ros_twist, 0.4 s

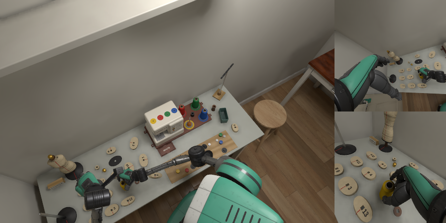R 543 138 91, -2 41 -91, 100 4 0, 36, tips 15 11 124, 15 82 125, 6 43 74, -10 40 66, -21 39 60. L 463 206 617, 0 0 -100, -100 0 0, 96, tips 15 12 123, 21 -106 124, 4 -106 125, -13 -107 122, -28 -104 102. Base. Camera 122 141 1507, 32 -35 -88, -78 -63 -4

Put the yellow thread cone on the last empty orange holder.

right_twist: {linear: {x: 0.001, y: 0.002, z: -0.003}, angular: {x: 0.00, y: 0.00, z: 0.00}}
right_gripper: {position: 0.027}
right_thumb: {thumb_x: -0.001, thumb_y: 0.021, thumb_z: 0.000}
right_index: {index_x: 0.000, index_y: -0.023, index_z: 0.000}
right_middle: {middle_x: 0.000, middle_y: 0.000, middle_z: 0.000}
right_ring: {ring_x: 0.000, ring_y: 0.000, ring_z: 0.000}
right_little: {little_x: 0.000, little_y: 0.000, little_z: 0.000}
left_twist: {linear: {x: 0.000, y: 0.000, z: 0.000}, angular: {x: 0.00, y: 0.00, z: 0.00}}
left_gripper: {position: 0.096}
left_thumb: {thumb_x: 0.000, thumb_y: 0.000, thumb_z: 0.000}
left_index: {index_x: 0.000, index_y: 0.000, index_z: 0.000}
left_middle: {middle_x: 0.000, middle_y: 0.000, middle_z: 0.000}
left_ring: {ring_x: 0.000, ring_y: 0.000, ring_z: 0.000}
left_little: {little_x: 0.000, little_y: 0.000, little_z: 0.000}
cmd_vel: {linear: {x: 0.000, y: 0.000}, angular: {z: 0.000}}
